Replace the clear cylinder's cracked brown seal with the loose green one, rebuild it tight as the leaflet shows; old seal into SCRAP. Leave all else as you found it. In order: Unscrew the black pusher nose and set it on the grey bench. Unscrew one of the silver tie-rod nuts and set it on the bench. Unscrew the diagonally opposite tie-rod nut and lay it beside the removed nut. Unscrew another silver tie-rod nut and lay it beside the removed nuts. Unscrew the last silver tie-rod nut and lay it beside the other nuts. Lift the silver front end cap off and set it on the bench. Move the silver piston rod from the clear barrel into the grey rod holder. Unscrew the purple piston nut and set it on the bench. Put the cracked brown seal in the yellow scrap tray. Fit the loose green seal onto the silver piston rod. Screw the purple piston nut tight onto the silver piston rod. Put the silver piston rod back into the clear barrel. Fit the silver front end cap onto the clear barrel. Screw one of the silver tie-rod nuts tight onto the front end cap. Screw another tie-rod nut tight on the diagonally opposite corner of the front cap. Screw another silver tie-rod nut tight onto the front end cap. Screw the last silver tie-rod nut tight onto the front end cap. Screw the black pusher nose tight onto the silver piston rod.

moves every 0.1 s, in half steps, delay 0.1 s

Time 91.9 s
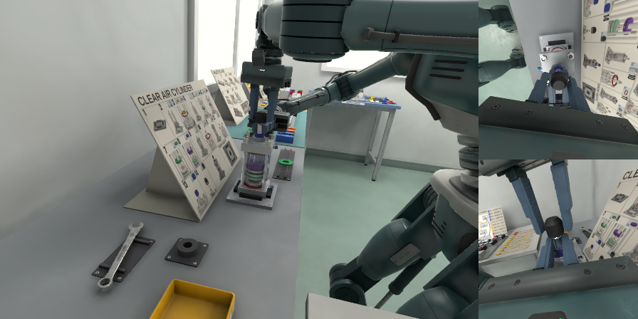C521 R518541418468500405405500532015e600521505 L521537420500600500430500571036e526487345

L500500500498618501500
L500500500498618501500
L500500500500616500500
L500500500500616500500
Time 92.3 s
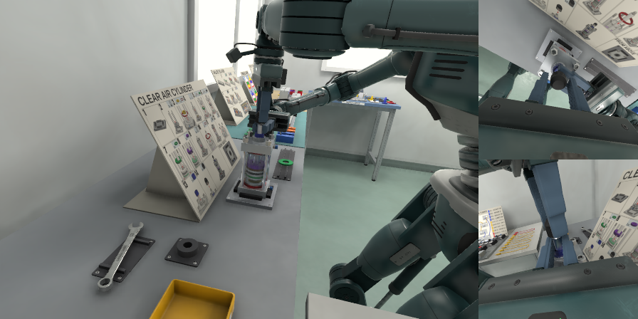C521 R518541418468500405405500532015e600521505 L521537420500600500512500599036e526487345

L500500500498616501500
L500498500498616501500
L500498500497618499500
L500500500497618499500
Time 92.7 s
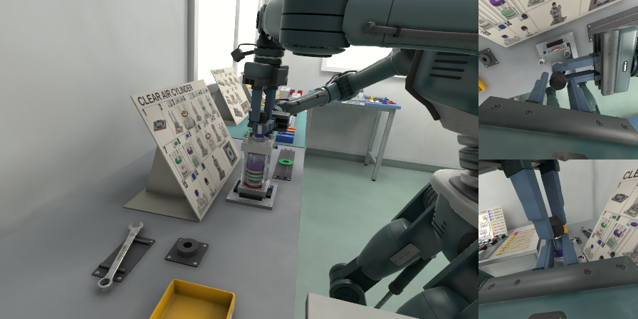C521 R518541418468500405405500532015e600521505 L521537420500600500590500543036e526486345

L502500499498616501500
L502500499500616500500
L500500500499616498500
L500500500497616499500
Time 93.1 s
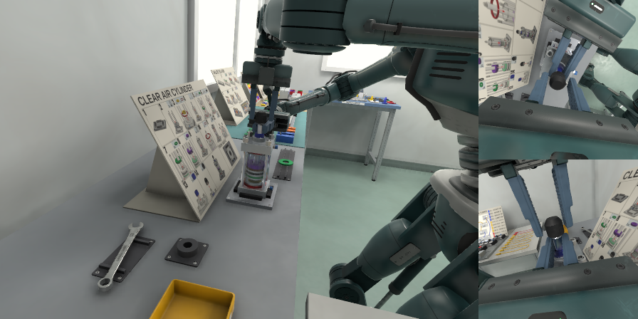C521 R518541418468500405405500532015e600521505 L521537420500600500594500467036e526486345

L500500500498618501500
L500500500498618501500
L500500500498616501500
L500500500499616498500
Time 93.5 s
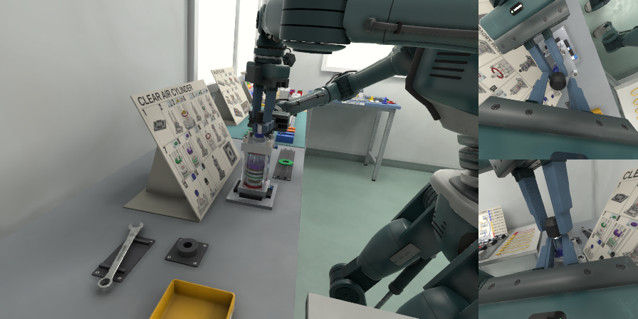C521 R518541418468500405405500532015e600521505 L521537420500600500533500406036e526485345

L500500500499616498500
L500500500498590501500
L502500499498542501500
L500500500500510500500
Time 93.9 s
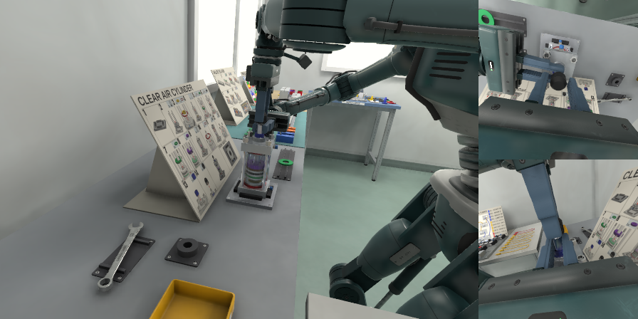C521 R518541418468500405405500532015e600521505 L521537420500600500462500408036e526485345

L500500500
L500500500500500500500
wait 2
L500498500500500500464
hold
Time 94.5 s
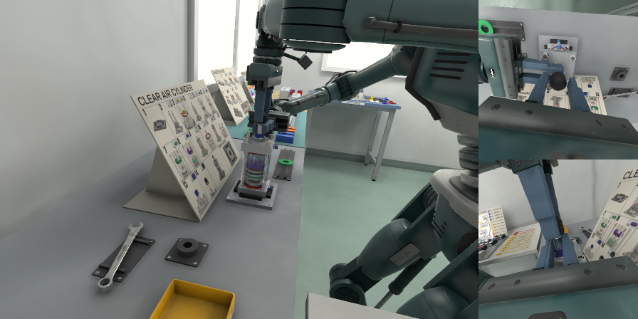C521 R518541418468500405405500532015e600521505 L521537420500600500460500408035e526485345

hold
hold
hold
hold
L500500500500472500500
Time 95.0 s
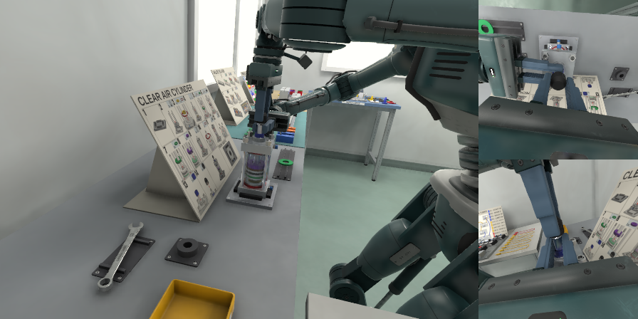C521 R518541418468500405405500532015e600521505 L521537420500600500460500408027e526485345

L500500500502426499500
L500500500503394501500
L502500499503384501500
L500500500503384501500
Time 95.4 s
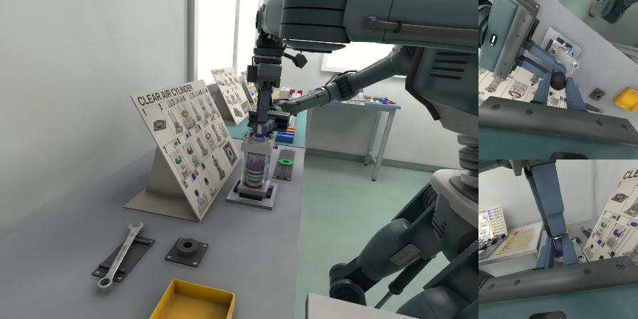C521 R518541418468501405405500532015e600521505 L521537420500600500529500404027e526485345

L500498500503384501500e498508501
L500498500503384501500
L500500500503382501500
L500500500503382501500
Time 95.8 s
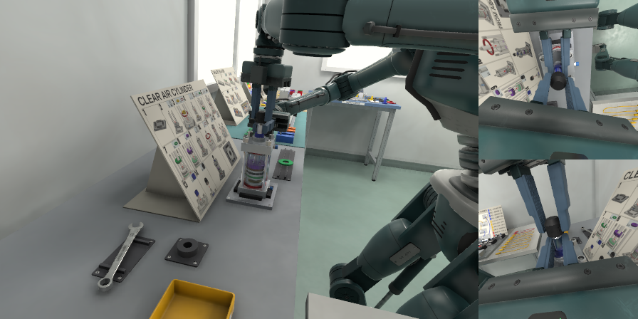C521 R518541418468501405405499532015e600521505 L521536420501600500596499474027e526486345

L500500500501382502500
L500500500501384502500
L500500500501384502500
L500500500501384502500
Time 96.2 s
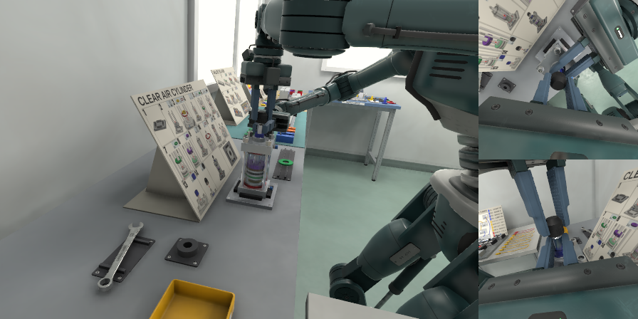C521 R518541418468500405405499532015e600522505 L521536420501600500587499549027e526487345

L500500500501384502500
L500500500501382502500
L502500499501382502500
L502500499500384500500
